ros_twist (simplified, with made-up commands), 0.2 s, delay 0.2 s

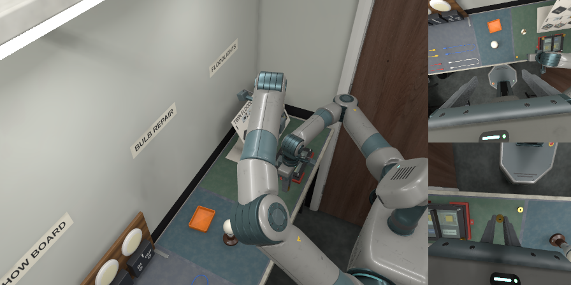R 450 -262 108, 0 1 -100, 10 100 1, 21. L 460 -7 547, 0 0 -100, 0 -100 0, 128. Base. Camera 208 673 1329, 38 -60 -71, -87 -49 -6

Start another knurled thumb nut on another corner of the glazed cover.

right_twist: {linear: {x: -0.008, y: -0.190, z: -0.006}, angular: {x: 0.00, y: 0.00, z: 0.49}}
right_gripper: {position: 0.013}
left_twist: {linear: {x: 0.000, y: 0.000, z: 0.000}, angular: {x: 0.00, y: 0.00, z: 0.00}}
left_gripper: {position: 0.128}
cmd_vel: {linear: {x: 0.000, y: 0.000}, angular: {z: 0.00}}
